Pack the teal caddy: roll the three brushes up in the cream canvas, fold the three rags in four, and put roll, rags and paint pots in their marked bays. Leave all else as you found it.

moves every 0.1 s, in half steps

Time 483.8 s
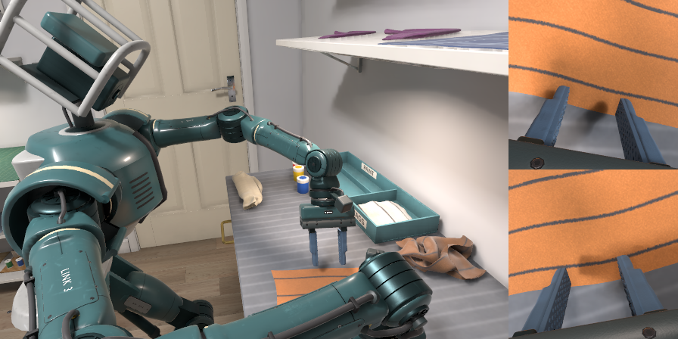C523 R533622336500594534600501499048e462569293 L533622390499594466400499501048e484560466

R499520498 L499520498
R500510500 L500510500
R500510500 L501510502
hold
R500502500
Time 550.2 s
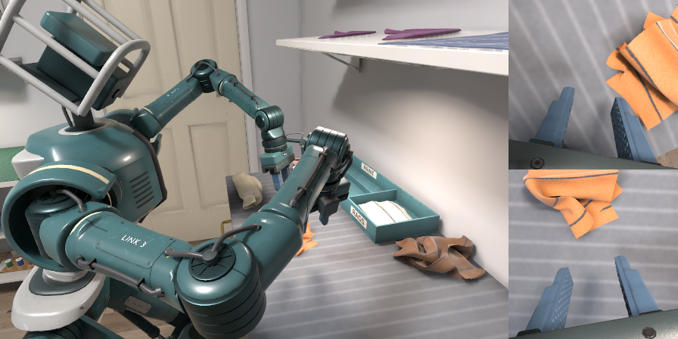C523 R525601398494594535592491538044e487565318 L516609454514598488451496413038e461531516

L509498481506466507506e519480457
L508498479506466507500e518480455
L508498479504466507506e517486458
L509498481504466507500
L507500481505468509500
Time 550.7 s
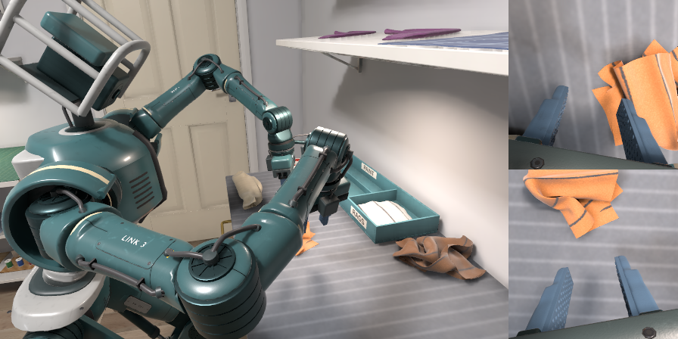C523 R525601398494594535592491538044e487565318 L518609448510599497482499402050e466527505

L507504481504470507500
L509510481502472506500
L509514481500472506500
L509514481500472506500
L509512481499472504500
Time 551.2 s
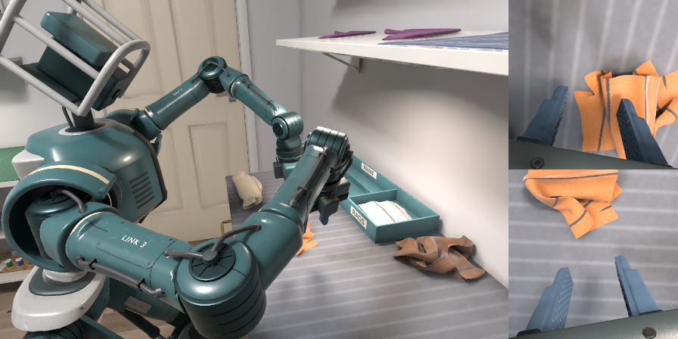C523 R525601398494594535592491538044e487565318 L521611443504600500509500400050e471529496

L509512481499472504500e516520485
L509514483500472506500
L509514483500474506500
L505518488499484502500
L501524496
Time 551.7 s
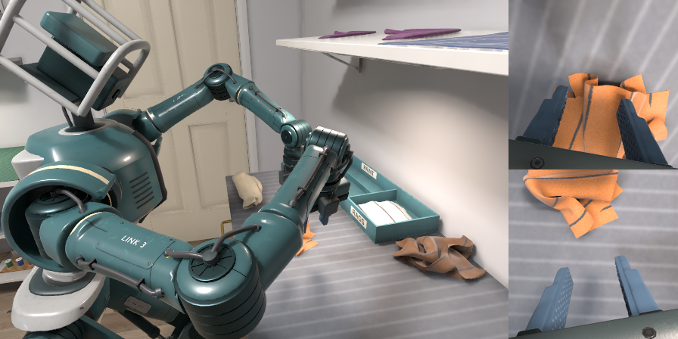C523 R525601398494594535592491538044e487565318 L523616439500600500530500405050e475533491

L500528500
L500528500500500500500
L500528500
L500526500
L500516500
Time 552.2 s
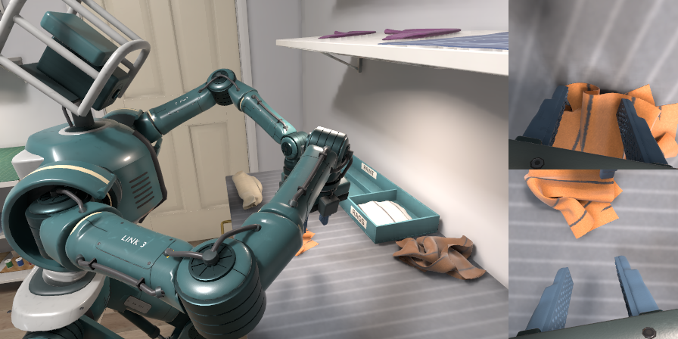C523 R525601398494594535592491538044e487565318 L523623439500600500530500405050e477537491

hold
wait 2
L498502501500500500490
L496502501500500500478
L496502499
L496502499
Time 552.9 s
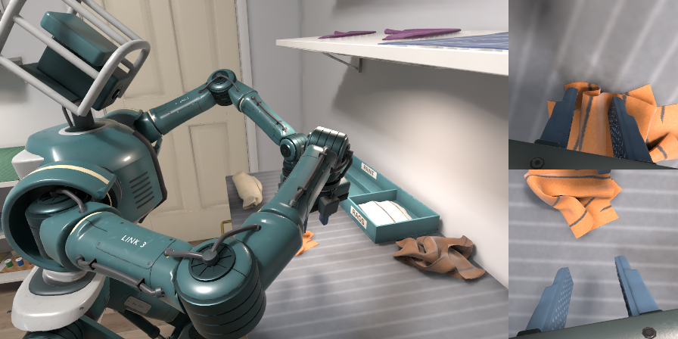C523 R525601398494594535592491538044e487565318 L522624439500600500530500405028e477537491

hold
L500502500
L500502500500500500490
L500500500500500500490
L500500500500500500490
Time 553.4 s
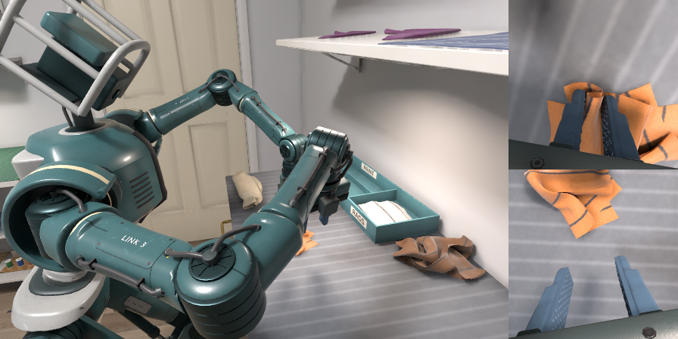C523 R525601398494594535592491538044e487565318 L522624439500600500530500405014e477538491

L500500500500500500491
L500500500500500500495
hold
hold
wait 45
R499500498502502501500 L500480500500504500500
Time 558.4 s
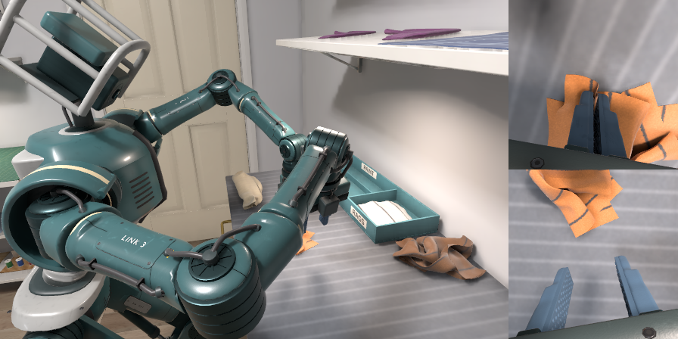C523 R525601398494594535592491538044e487565318 L522624439500600500530500405003e477538491

R498500494507504502500 L499462498500506500500e490478501
R498500494507504502500 L499454498500508500500e488474501
R500498494507504502500 L498454499500508500500e488478503
R498498494507504504500 L500454500500508500500e488480503
R498500494507504504500 L498456499500510500500
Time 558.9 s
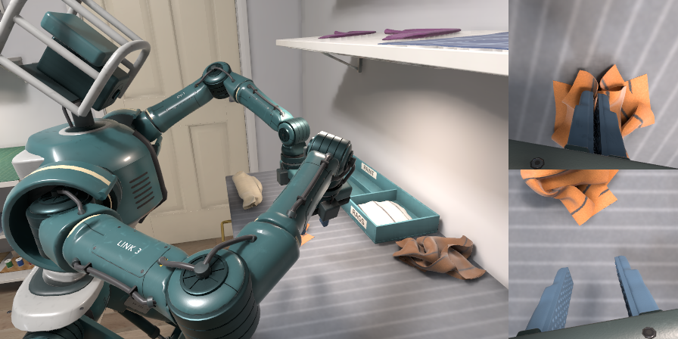C523 R525601396493591541594492534044e485567314 L521612438500600500523500403003e474532492

R499498496509502502500 L498460499503518497500
R499496496509502502500 L496464501506528492500
R497496497509504503500 L497466503506534492500
R497496497509504503500 L497466503506536492500
R497498497509504503500 L497466503505534490500
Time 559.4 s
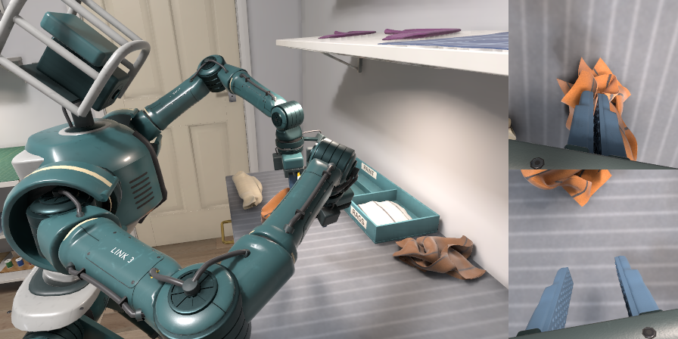C523 R524600395493587549595491530044e483568311 L520602439507600503497504400003e471527494

R497496497509504503500 L495466504505534490500e483476507
R497496497509504503500 L494468502508534491500
R497496497509504502500 L496466501508534491500
R499496496509504502500 L497466503506534492500
R498496499509504503500 L497466503505534490500
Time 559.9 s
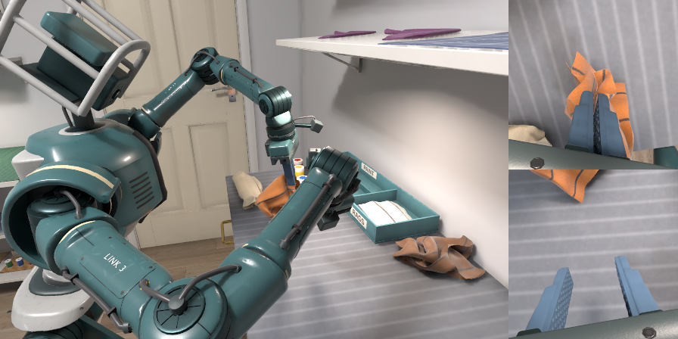C523 R524599394493582556596491526044e480570308 L519593440517598506466511407003e466522496

R498496499509504503500 L496466501505536490500
R497496497509502503500 L496466501506534492500
R497496497509502502500 L497470503505532490500e482486516
R498496499509504502500 L497474505502530487500e477486521
R498496499509502502500 L495474506502530485500
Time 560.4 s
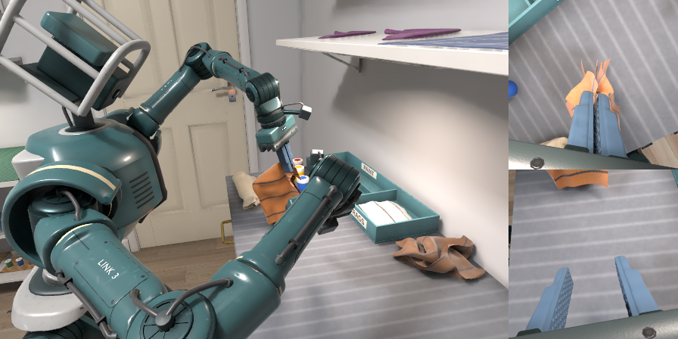C523 R523598394492577564597491522044e477572305 L518584440528596503440520423003e462519501

R498498501507502502500 L495474506502530487500
R498496501507504502500 L497474505500530487500
R498496499509504502500 L496476507500530487500
R498496499508502500500 L495476506502530487500
R496496499506502500500 L495474506502530487500
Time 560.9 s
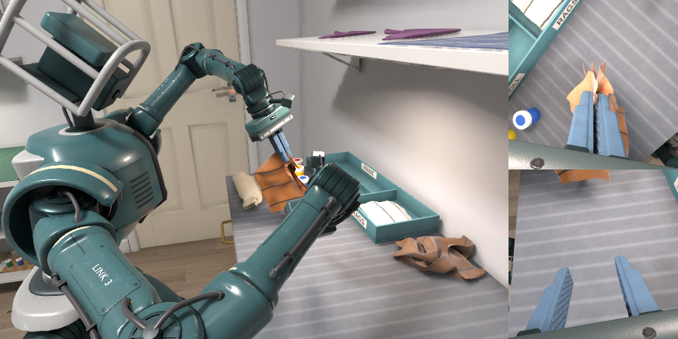C523 R522597394493572569598491519044e475573303 L517577442540592494423530443003e456519510

R496496501507502502500 L495474506502528487500e479500527
R498496501509502502500 L495474506502528487500e479500527
R498496499509502502500 L495474504500530487500e479506529
R498498499507502502500 L495476504500530487500
R498496501507504502500 L495474506502530487500
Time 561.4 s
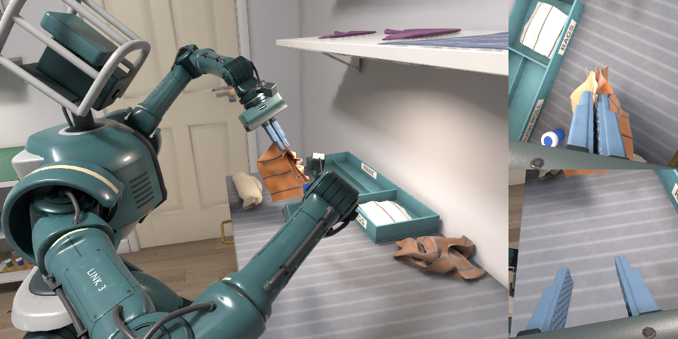C523 R521596394494567574598491516044e472574301 L516571443547587484415539464003e451520518

R498496501509504502500 L495474506502530487500
R498496499509502502500 L493474504502530487500
R498496499507502502500 L493476504501528489500
L497486503500516494500
R500500500502500499500
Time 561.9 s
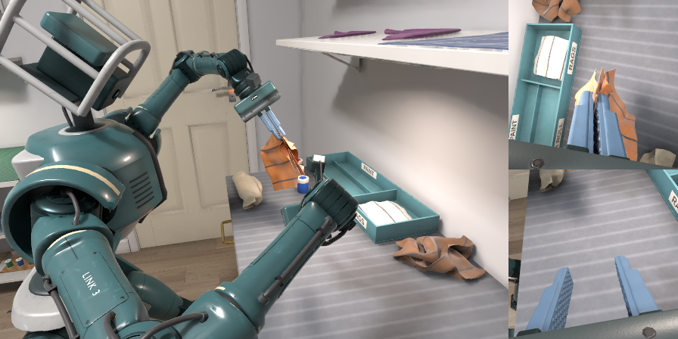C523 R521595394495562578599492513044e470575299 L514564444551582472414550488003e447524525

hold
hold
hold
hold
hold
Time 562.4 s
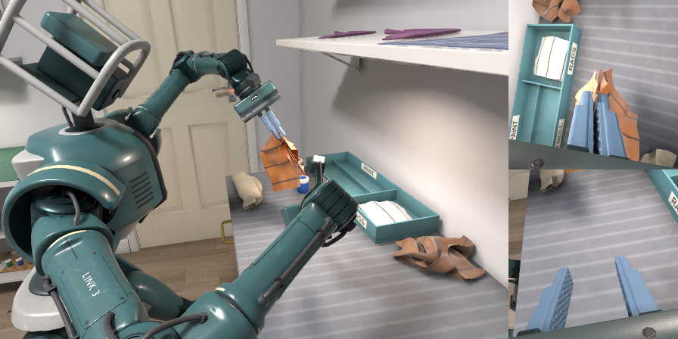C523 R521595394495561579599491513044e470575299 L514564444551581472414550489003e447524525

hold
hold
hold
hold
hold
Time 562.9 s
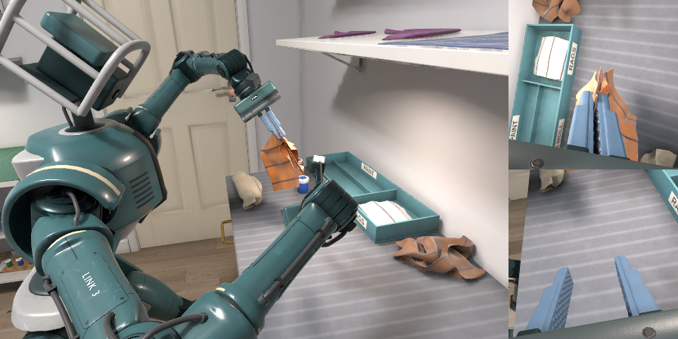C523 R521595394495561579599491513044e470575299 L514564444551581472414550488003e447524525

hold
hold
R497500503501500502500 L498500501500510500500
R493502506 L494500500500518500500
R492502509501500504500 L494500500500518500500
R492502509501500504500 L494502500499518498500
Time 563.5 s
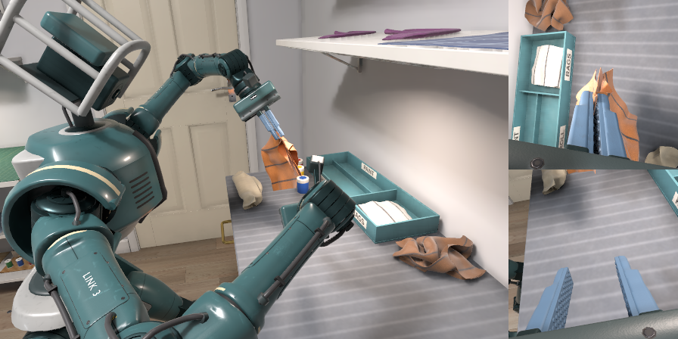C523 R520595395494561579599493513044e470575299 L513564444547581466413550499003e447526527

R493502506501500504500 L494502500500520500500
R493502506501500504497 L494500500500520500500
R494502508503500503500 L494500500500520500500e498508507
R492502509503500503500 L494500500500520500500
R492500507501500504500 L494500500500520500500
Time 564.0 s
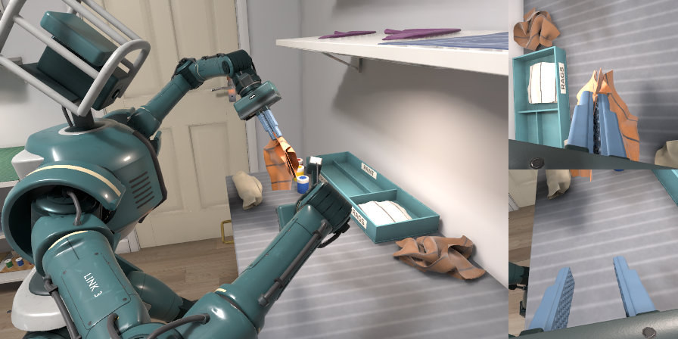C523 R517596397492559580599497513041e470576300 L511564444540581458415550515003e447530529

R493500506501500504500 L494502502500518500500
R496502507 L494502502500518500500
R494502508501500504500 L494502500502520499500
R493502506501500504500 L492500500500520500500
R493502506501500504500 L492500500500520500500
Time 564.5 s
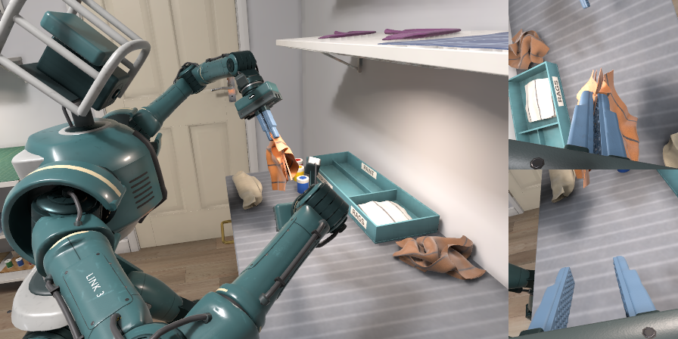C523 R516596399490558581599500513041e471577300 L509565444531581451419550531003e447534531

R492502507502500501500 L492502500500520500500
R492504509 L494502500500520500500
R492504507502500501500 L492502500500520500500
R492502509502500501500 L491500498500522500500
R492502509 L492502500500522500500
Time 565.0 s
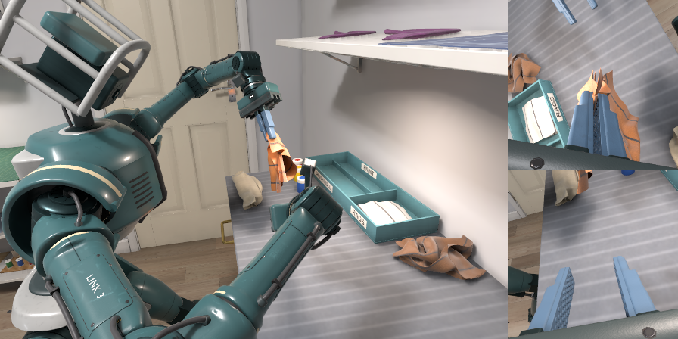C523 R514597401489556582599500513041e471578300 L507565444522581446426550545003e449538532

R490502509502500499500 L491502498500520500500e504504499
R490504507e497496497 L492502500500520500500
R492504507502500501500 L492500500502522499500
R492504509502500501500 L492500500500522500500
R492502509504500501500 L492502500500520500500
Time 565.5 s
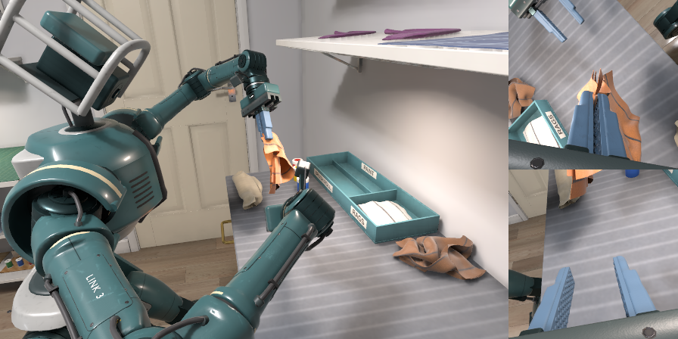C523 R511598403489554583599500513041e470578300 L505565444510581442438550560003e451540531

R492502509 L492502500500520500500
R492502507 L492500500500520500500
R495502506 L496502501500512500500
hold
L499500498
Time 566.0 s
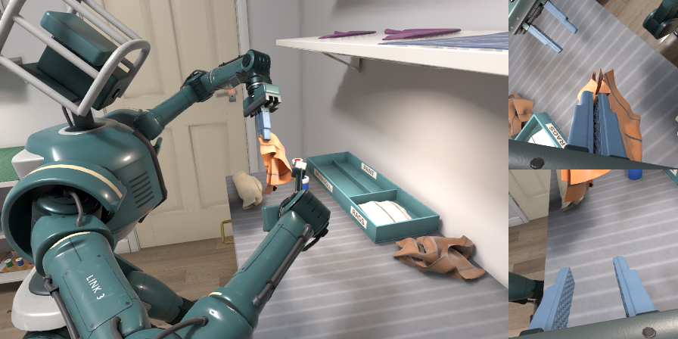C523 R510598405489553584599500513041e470578300 L504565444503581442445550567003e453542531

hold
hold
hold
hold
hold
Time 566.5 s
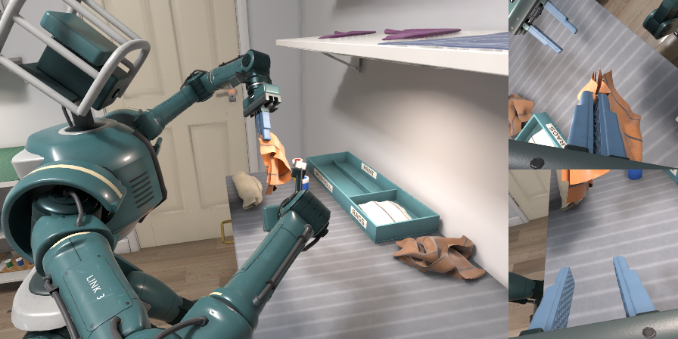C523 R510598405489553584599500513041e470578300 L504565444503581442445550567003e453541531

hold
hold
hold
hold
hold
hold
